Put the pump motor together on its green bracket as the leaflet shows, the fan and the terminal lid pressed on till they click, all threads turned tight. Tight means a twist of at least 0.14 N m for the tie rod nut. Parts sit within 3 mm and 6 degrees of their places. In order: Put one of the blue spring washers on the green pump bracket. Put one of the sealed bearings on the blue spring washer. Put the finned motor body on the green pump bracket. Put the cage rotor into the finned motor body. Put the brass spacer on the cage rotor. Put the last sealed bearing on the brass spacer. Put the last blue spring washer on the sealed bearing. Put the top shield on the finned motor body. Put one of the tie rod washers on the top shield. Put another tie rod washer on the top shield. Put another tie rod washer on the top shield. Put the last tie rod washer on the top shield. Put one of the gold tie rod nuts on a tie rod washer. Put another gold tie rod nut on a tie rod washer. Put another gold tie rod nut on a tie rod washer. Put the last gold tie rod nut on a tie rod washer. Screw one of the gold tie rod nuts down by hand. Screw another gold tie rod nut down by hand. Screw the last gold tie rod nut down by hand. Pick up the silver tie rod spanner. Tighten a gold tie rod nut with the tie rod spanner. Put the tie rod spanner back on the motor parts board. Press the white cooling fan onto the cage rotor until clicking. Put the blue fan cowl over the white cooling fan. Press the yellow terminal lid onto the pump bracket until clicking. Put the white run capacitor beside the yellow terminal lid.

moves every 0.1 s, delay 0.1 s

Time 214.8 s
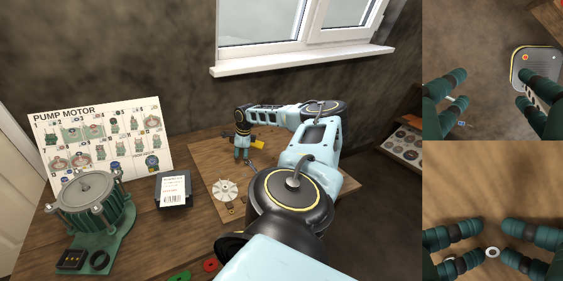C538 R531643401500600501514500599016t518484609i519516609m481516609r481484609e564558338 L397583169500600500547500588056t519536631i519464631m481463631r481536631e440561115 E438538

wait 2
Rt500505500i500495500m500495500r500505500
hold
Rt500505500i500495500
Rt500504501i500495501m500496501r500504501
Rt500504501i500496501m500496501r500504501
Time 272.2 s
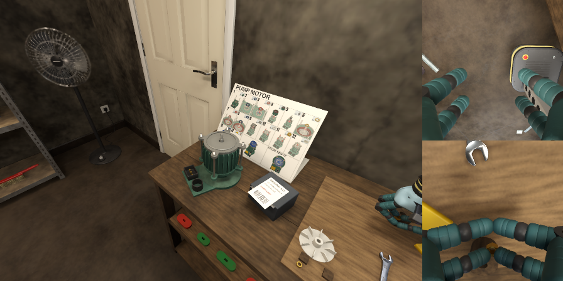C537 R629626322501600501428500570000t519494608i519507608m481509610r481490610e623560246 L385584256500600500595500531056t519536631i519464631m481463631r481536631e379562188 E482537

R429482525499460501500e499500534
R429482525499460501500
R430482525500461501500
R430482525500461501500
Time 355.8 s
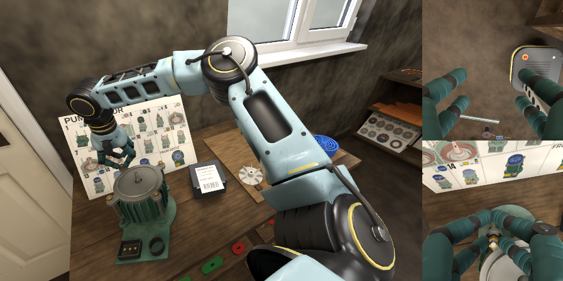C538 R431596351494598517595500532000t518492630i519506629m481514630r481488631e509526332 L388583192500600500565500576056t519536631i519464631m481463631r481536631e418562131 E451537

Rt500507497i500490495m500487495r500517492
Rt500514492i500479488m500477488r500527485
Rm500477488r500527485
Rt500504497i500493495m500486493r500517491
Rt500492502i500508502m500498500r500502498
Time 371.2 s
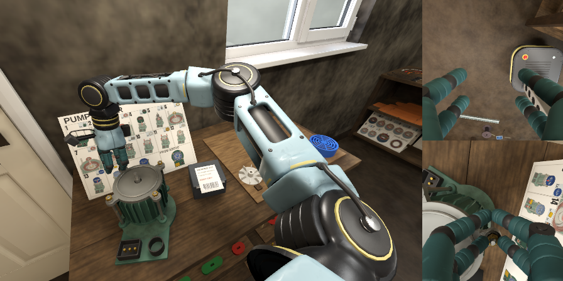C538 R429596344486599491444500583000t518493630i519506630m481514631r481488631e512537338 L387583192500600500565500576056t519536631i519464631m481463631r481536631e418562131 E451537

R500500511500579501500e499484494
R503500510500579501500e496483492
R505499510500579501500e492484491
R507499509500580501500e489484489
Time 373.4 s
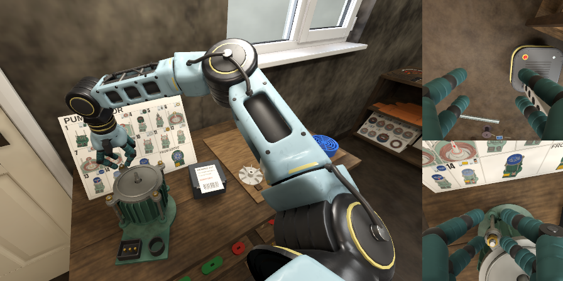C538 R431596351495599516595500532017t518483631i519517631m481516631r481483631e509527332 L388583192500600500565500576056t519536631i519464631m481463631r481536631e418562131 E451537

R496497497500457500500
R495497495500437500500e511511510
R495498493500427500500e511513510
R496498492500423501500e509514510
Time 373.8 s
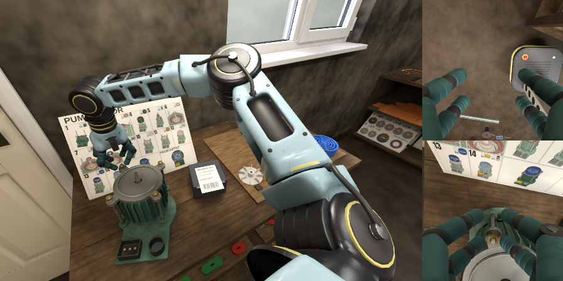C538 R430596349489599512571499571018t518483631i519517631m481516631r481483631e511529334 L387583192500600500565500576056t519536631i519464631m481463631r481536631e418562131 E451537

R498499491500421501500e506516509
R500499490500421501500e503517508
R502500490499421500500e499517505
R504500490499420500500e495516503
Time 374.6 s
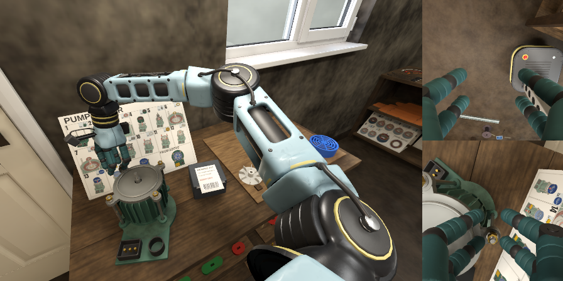C538 R430595343489599488426500567018t518483631i519517631m481516631r481483631e512538338 L388583192500600500565500576056t519536631i519464631m481463631r481536631e418562130 E451537

R511500498500420500500e483508495
R512500500500420500500e483507495
R511499502500420499500e484504493
R511500504500421499500e485504494
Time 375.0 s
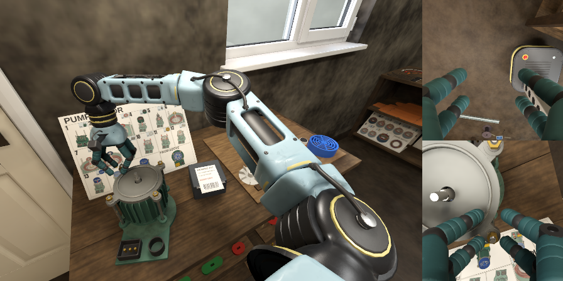C538 R433595342502599484401500486018t518483631i519517631m481516631r481483631e508541337 L388583192500600500565500576056t519536631i519464631m481463631r481536631e418562130 E451537

R509499506500421499500e487502494
R508499508500421499500e490500495
R506499509500420499500e494499496
R504500510500420500500e497500499
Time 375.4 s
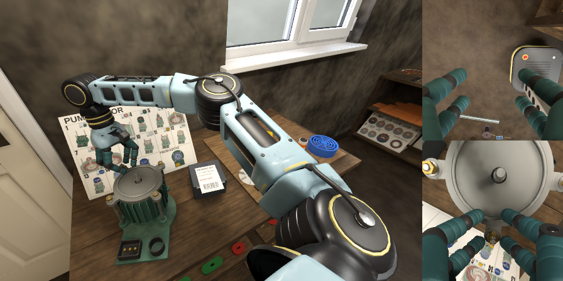C538 R436595344514599491447500415018t518483631i519517631m481516631r481483631e504541335 L388583192500600500565500576056t519536631i519464631m481463631r481536631e418562130 E451537

R502500510500420500500e500498500
R499500510500421500500
R497499509501421500500
R495499508501421500500
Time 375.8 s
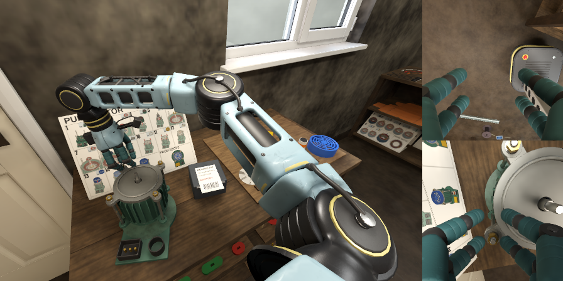C538 R437595348515599507541500409018t518483631i519517631m481516631r481483631e504541335 L388583192500600500565500576056t519536631i519464631m481463631r481536631e418562131 E451537

R494499506501422500500e510499505
R494501505501440500500
R496503504501464500500
R498503502500484500500
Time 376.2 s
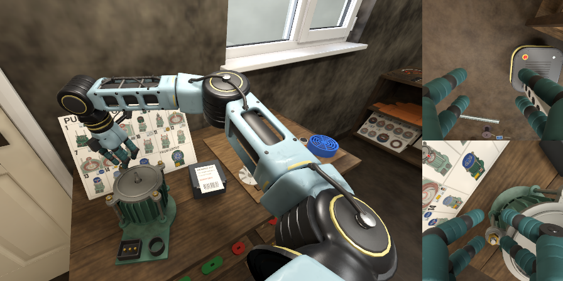C538 R434595350507598516591500458018t518483631i519517631m481516631r481483631e507541337 L388583192500600500565500576056t519536631i519464631m481463631r481536631e418562131 E451537

R500502501
hold
hold
hold
Rt500505500i500495500m500496500r500505500
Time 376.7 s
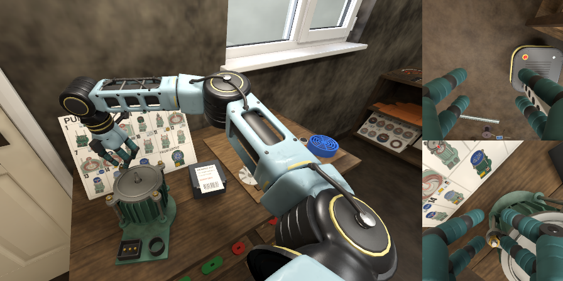C538 R434596351505598517596500472018t518483631i519517631m481517631r481483631e508541337 L388583192500600500565500576056t519536631i519464631m481463631r481536631e418562131 E451537

hold
Rt500505500i500495500m500501500r500505500
Rt500505500i500495500m500501500r500505500
Rt500505500i500495500r500505500
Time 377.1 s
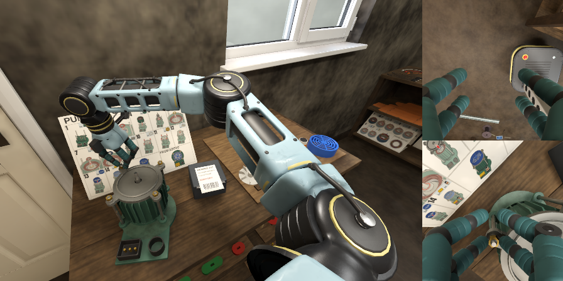C538 R434596351505598517596500472009t518488631i519513631m481516631r481487631e508541337 L387583192500600500565500576056t519536631i519464631m481463631r481536631e418562131 E451537

Rt500505500i500495500r500501500
Rt500505500i500495500
Rt500502499i500496498m500495499r500506498
R503500499500509500500t500506496i500490494m500487495r500514494
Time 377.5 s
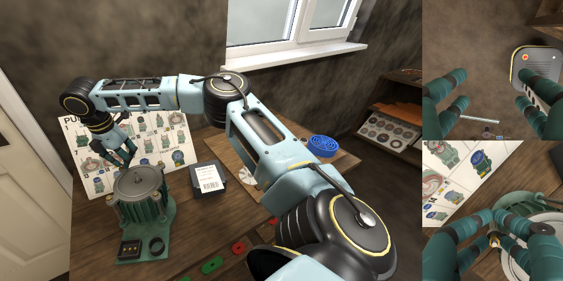C538 R434596351505598517596500471000t518494632i519508632m481517631r481488632e508541337 L388583192500600500565500576056t519536631i519464631m481463631r481536631e418562131 E451537

R506500497500531500500t500502498i500495497m500493498r500509497
R508500494500553500500t500501499i500497498m500496498r500506497
R509500492500569500500m500496499r500506498e489501495
R509500491500576500500i500497499e489500495
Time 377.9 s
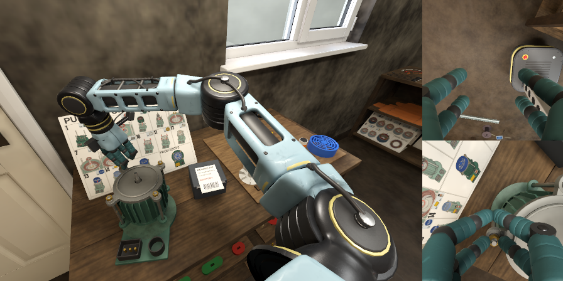C538 R435596350510599514580500440000t518494630i519507630m481514630r481489631e507542336 L388583192500600500565500576056t519536631i519464631m481463631r481536631e418562130 E451537

R508500491500578500500e490501496
R505500490500579500500m500497499e492500496
R503500489500579500500
R500500489499579500500
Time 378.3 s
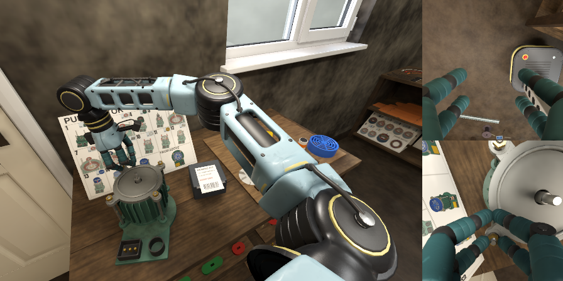C538 R437596347517599502507500400000t518493630i519507630m481514630r481489632e504541335 L388583192500600500565500576056t519536631i519464631m481463631r481536631e418562130 E451537

R498500490499579500500
R496500491499579500500r500507497e503502503
R494500492499579500500e506500504
R492500494499579500500e509497504
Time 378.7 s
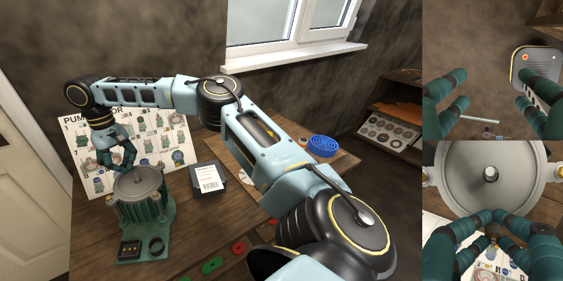C538 R436596344512599488428500430000t518493630i519507630m481514630r481489632e504542336 L388583192500600500565500576056t519536631i519464631m481463631r481536631e418562130 E451537

R491500496499579500500e511496504
R491500498499580500500e513496505
R490499500499580500500e514494504
R491499503499579501500e514492504
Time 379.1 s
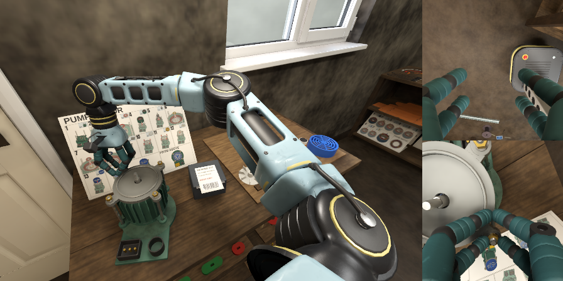C538 R433596342500599483400500499000t518493630i519507630m481514630r481488631e508541337 L387583192500600500565500576056t519536631i519464631m481463631r481536631e418562130 E451537

R492499505500579501500e513492503
R493499507500579501500e511489501
R495500508500579501500e509487499
R496500510500579501500e505485497
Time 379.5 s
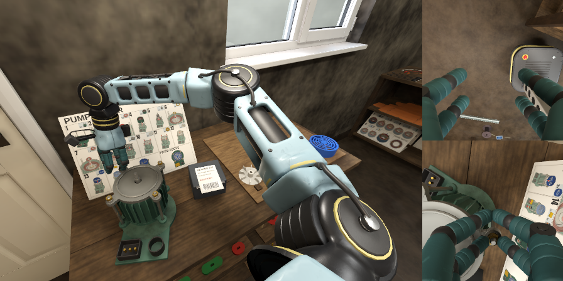C538 R429596344488599489435500576000t518493630i519507630m481513630r481488632e512538338 L387583192500600500565500576056t519536631i519464631m481463631r481536631e418562131 E451537

R499500510500580501500e502484495
R501500511500580501500e498485494
R504500511500580501500e495485492
R506499510500579501500e491485491
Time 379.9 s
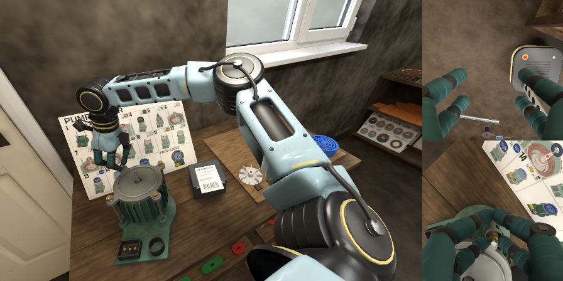C538 R428596348484599505527500596000t518493630i519507630m481514630r481489631e513533337 L387584192500600500565500576056t519536631i519464631m481463631r481536631e418562131 E451537

R508499509501579501500e488485489
R508499507501570500500e487488489
R507500504501548500500
R505500502501526500500
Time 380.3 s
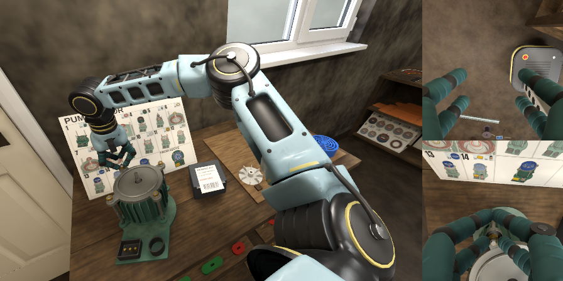C538 R430596350491599514585500553000t518493630i519507630m481514630r481489631e511529334 L387584192500600500565500576056t519536631i519464631m481463631r481536631e418562131 E451537

hold
hold
hold
hold
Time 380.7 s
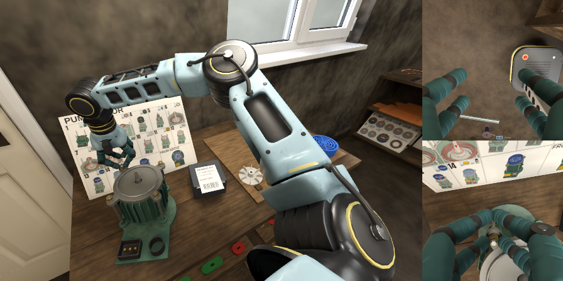C538 R431596351494598517595500532000t518493630i519507630m481514630r481489631e509528333 L388583192500600500565500576056t519536631i519464631m481463631r481536631e418562131 E451537

hold
R502500501t500501500i500498499r500506498
Rt500497500i500502500m500499500r500502499
Rt500492501i500508501m500502501r500496500
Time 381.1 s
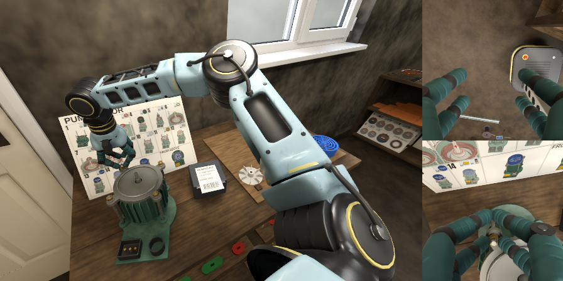C538 R431596351494598517595500532000t518493630i519507630m481514630r481489631e509528333 L388583192500600500565500576056t519536631i519464631m481463631r481536631e418562131 E451537

Rt500490501i500510501m500503501r500494500
Rm500503501r500495500
Rt500497500m500502500r500496500
Rr500498500
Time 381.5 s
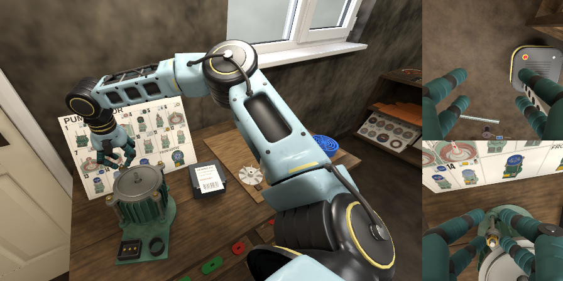C538 R431596351495598517595500532017t518483632i519516631m481516631r481484631e509528333 L387583192500600500565500576056t519536631i519464631m481463631r481536631e418562130 E451537

hold
R500498499500491500500
R498497498500471500500r500501500
R496496496499450500500
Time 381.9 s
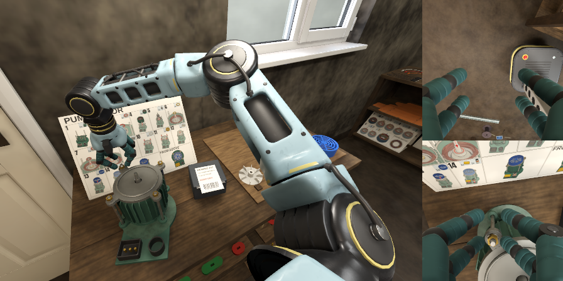C538 R431596351494598517593500537018t518483631i519517632m481517631r481482631e509528333 L388583192500600500565500576056t519536631i519464631m481463631r481536631e418562131 E451537

R495497494500435500500e510511509
R495498493500429500500e509513509
R496499491500426501500e507513508
R498499491499426501500e505515508
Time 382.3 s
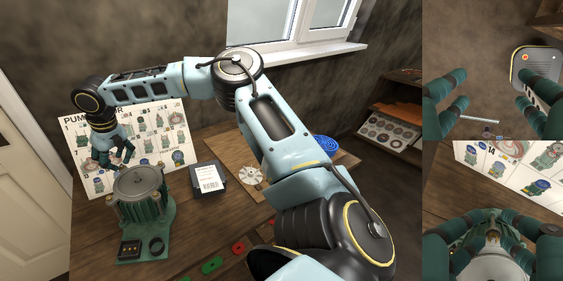C538 R429595348486599509549499587018t518483631i519517632m481517631r481483631e512531335 L387583192500600500565500576056t519536631i519464631m481463631r481536631e418562131 E451537

R500499490499426501500e502515506
R503499491500426500500e499515505
R505500491500425500500e495515503
R505501492500434500500e493514502
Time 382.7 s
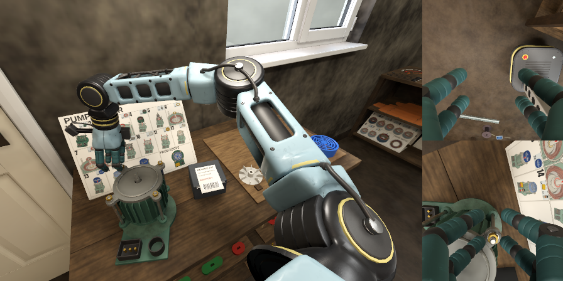C538 R428595346483599497480500598018t518483631i519517632m481517631r481483631e514535338 L387583192500600500565500576056t519536631i519464631m481463631r481536631e418562130 E451537

R503502495499455501500e493511501
R501503498499476501500e494507500
R501503500
R501501500500497500500
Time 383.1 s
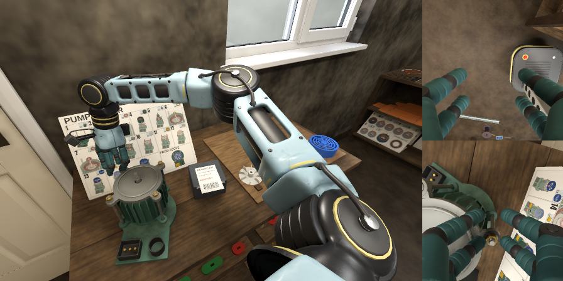C538 R429596344488598488429500570018t518483631i519517632m481517631r481483631e512539338 L388584192500600500565500576056t519536631i519464631m481463631r481536631e418562130 E451537

R501500500
hold
hold
Rt500506500i500494500m500495500r500506500
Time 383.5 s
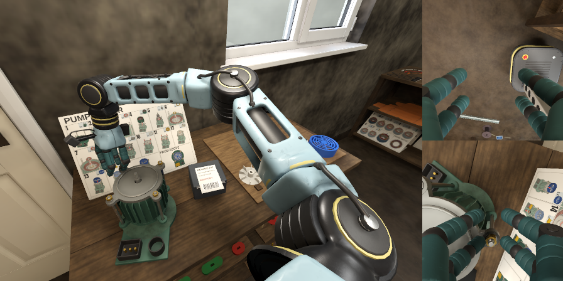C538 R429596344488599488428500569018t518483631i519517632m481517631r481483631e512539338 L388583192500600500565500576056t519536631i519464631m481463631r481536631e418562131 E451537

hold
Rt500506500i500494500m500495500r500501500
Rt500506499i500494499m500495500
Rt500506500i500494500m500495500
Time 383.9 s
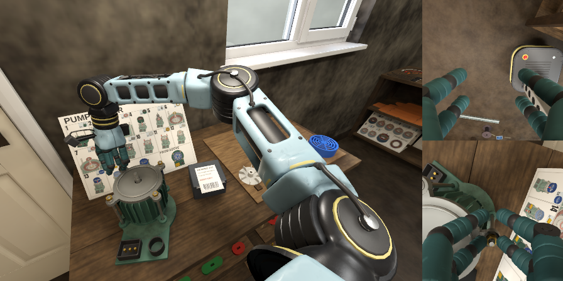C538 R429596344488599488428500570005t518490631i519511632m481512631r481485632e511539338 L387583192500600500565500576056t519536631i519464631m481463631r481536631e418562131 E451537

Rt500505500i500494500m500499500
Rt500500499i500498499m500498499r500504499
Rt500503497i500493496m500492496r500511496
R501500501500508500500t500502498i500496497m500494497r500508497
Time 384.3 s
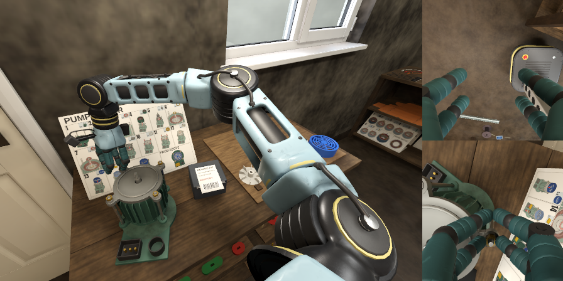C538 R429596344488599488428500569000t518493631i519507631m481511631r481485632e512539338 L388583192500600500565500576056t519536631i519464631m481463631r481536631e418562131 E451537

R500500503500529500500t500503499i500495497m500493497r500508497
R499500505500551500500t500502499i500497498m500495498r500506498e506490499
R499500507500565501500t500502500i500497499e506486498
R500500508500572501500
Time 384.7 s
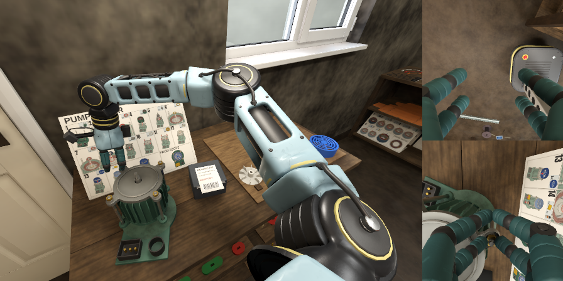C538 R429596345485599492455500589000t518494630i519507630m481510631r481487631e513538338 L388583192500600500565500576056t519536631i519464631m481463631r481536631e418562131 E451537

R502501509500574501500
R503501509500575501500
R504501509500575500500e493485491
R506501508500575500500e489485490
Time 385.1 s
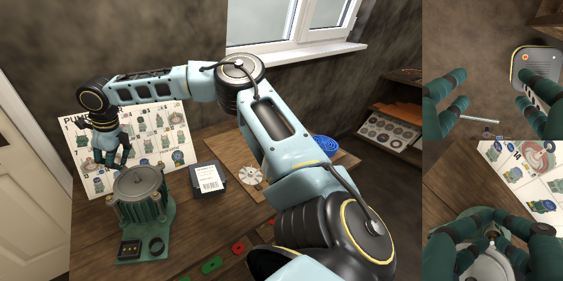C538 R429596348484599506533500594000t518494631i519507631m481510630r481489630e513533337 L387583192500600500565500576056t519536631i519464631m481463631r481536631e418562131 E451537

R508501507500575500500e487484488
R508501505501567500500
R506501503501546500500
hold
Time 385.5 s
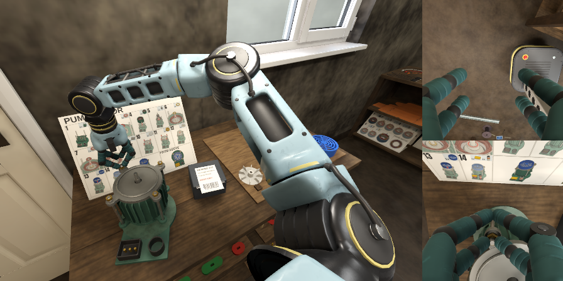C538 R431596351493599515590500544000t518494631i519507631m481510630r481489630e510529334 L387583192500600500565500576056t519536631i519464631m481463631r481536631e418562131 E451537

hold
hold
hold
hold
